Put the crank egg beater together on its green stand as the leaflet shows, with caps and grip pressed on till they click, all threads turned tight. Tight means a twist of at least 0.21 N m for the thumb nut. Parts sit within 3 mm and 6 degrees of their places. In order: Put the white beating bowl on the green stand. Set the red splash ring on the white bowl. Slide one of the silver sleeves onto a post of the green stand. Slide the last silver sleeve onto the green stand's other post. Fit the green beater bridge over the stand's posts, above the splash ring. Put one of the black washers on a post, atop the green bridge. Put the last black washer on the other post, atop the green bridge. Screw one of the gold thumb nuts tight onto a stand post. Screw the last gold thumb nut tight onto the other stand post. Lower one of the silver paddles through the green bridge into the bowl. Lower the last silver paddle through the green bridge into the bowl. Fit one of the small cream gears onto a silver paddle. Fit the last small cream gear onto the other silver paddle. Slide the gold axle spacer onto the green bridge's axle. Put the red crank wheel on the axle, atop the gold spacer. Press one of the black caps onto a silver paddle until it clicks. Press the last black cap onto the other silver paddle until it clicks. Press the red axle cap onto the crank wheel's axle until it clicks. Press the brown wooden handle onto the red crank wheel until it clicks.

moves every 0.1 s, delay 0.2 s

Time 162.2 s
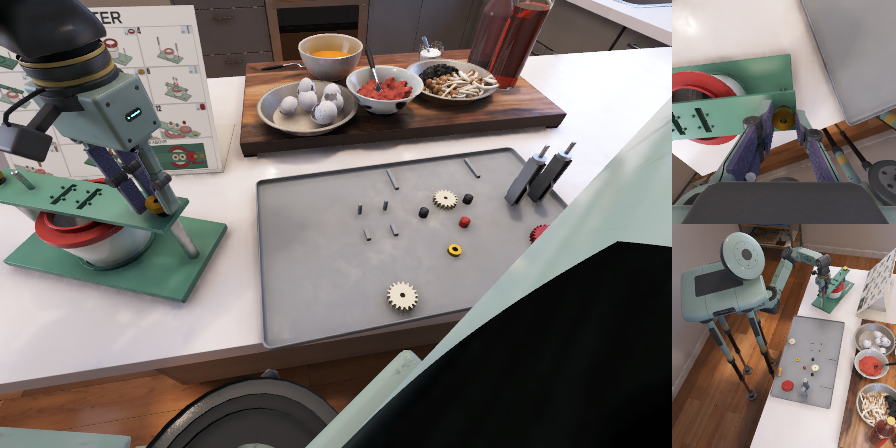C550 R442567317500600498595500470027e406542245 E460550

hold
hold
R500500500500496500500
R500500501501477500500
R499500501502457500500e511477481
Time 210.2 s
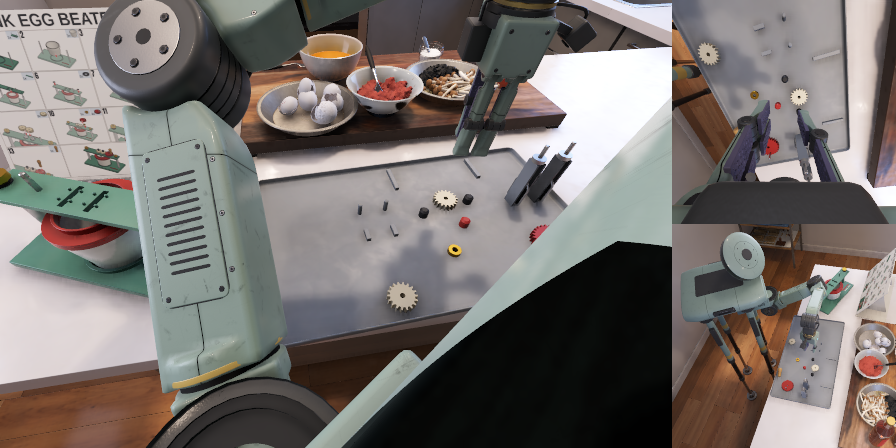C550 R553560344499600499502501600036e475529321 E460550

R554503514501490500500
R551503513501490499500
R539504511501492499500
R526506508501495499500
R512504505
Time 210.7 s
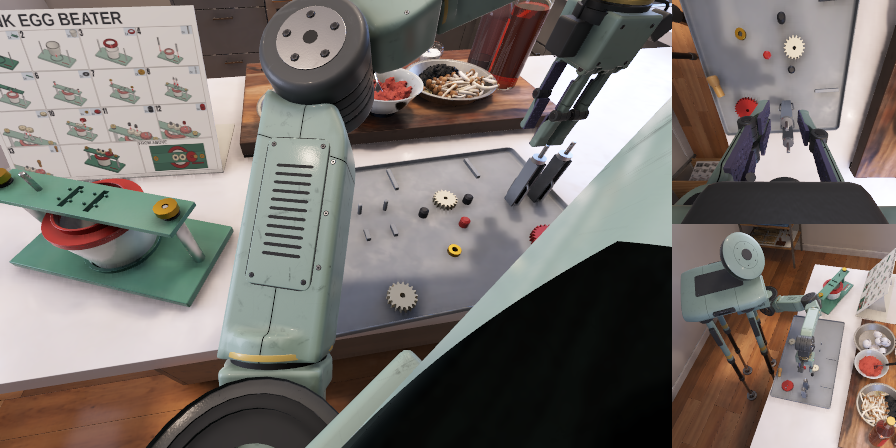C550 R581561351499600499482501598036e504531323 E460550

R504502503501499499500
hold
R499500501501500500500
R499501500
R499506500
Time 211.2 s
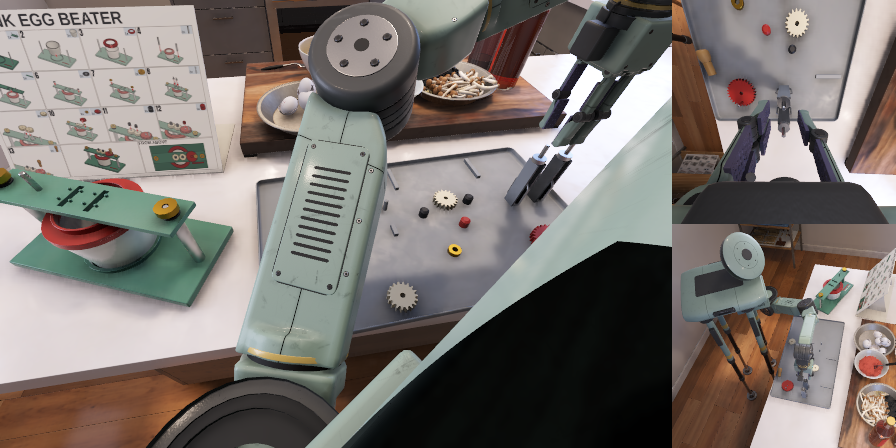C550 R586562353500600500479500598036e507532322 E460550

R499512500
R499519500
R500521500
R500520500
R500514500
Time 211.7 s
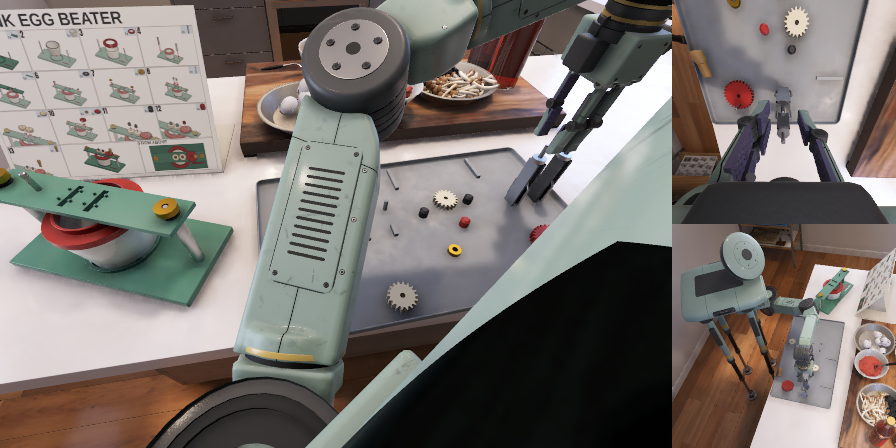C550 R586568353500600500479500598036e505535324 E460550

R500508499
R500504499
hold
hold
R500500500500500500464
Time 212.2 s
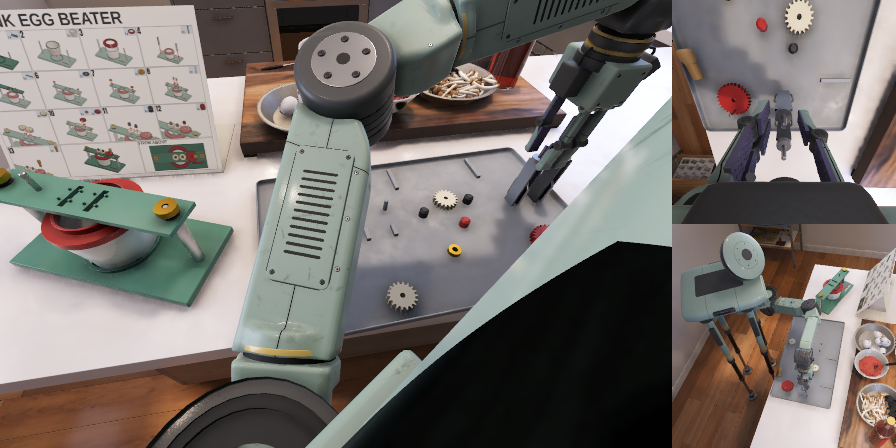C550 R586574353500600500479500598036e503536326 E460550

hold
hold
hold
hold
hold
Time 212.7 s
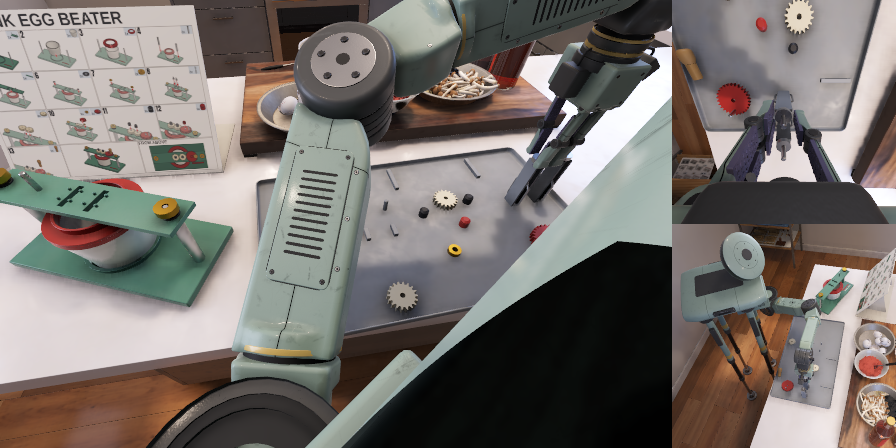C550 R586574353500600500479500598021e503536326 E460550

hold
hold
hold
hold
R500490502
R499480506
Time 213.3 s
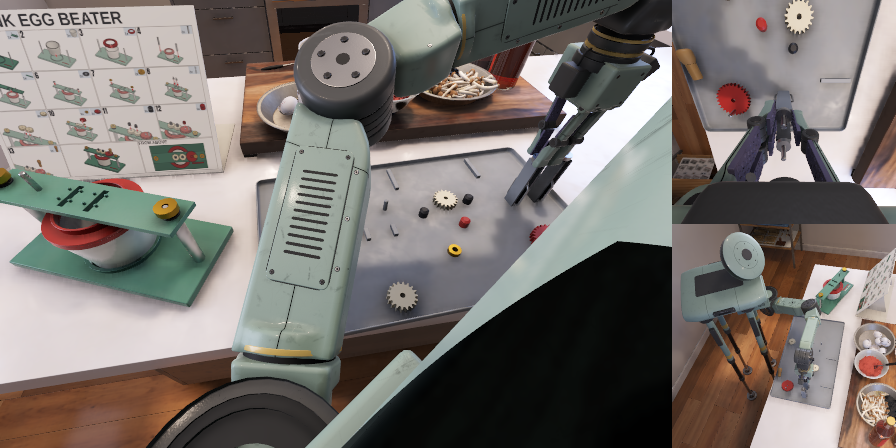C550 R586574353500600500479500598020e503536326 E460550

R496475518
R493477532
R491478540
R489480536
R473483518501501500500
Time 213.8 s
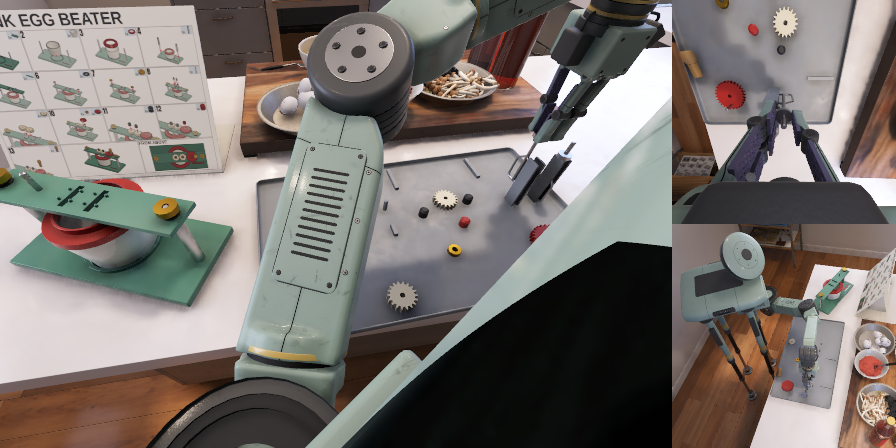C550 R584563362500600499479501598020e510534323 E460550

R456486499501503500500
R444489488501504500500
R443490485499504500500
R444490486499504501500
R444490486499504501500
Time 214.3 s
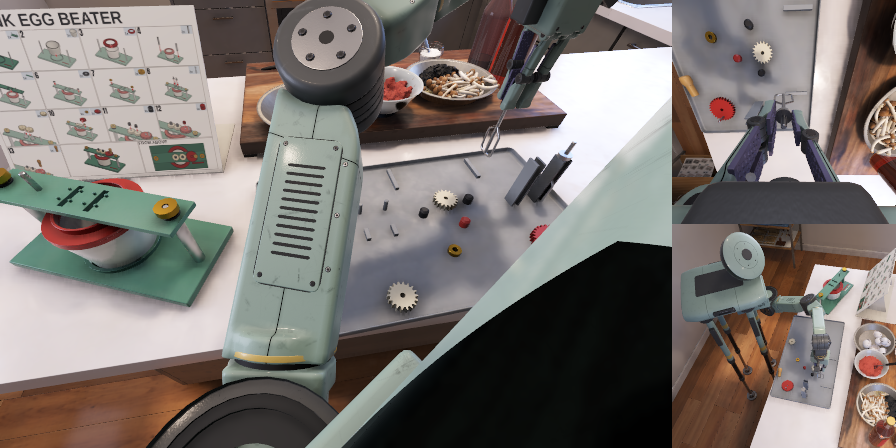C550 R565556366501600501483499599020e490529323 E460550

R444490486499504500500
R443490485499504500500
R443490485499504501500
R444491485499503501500
R445491486499503501500
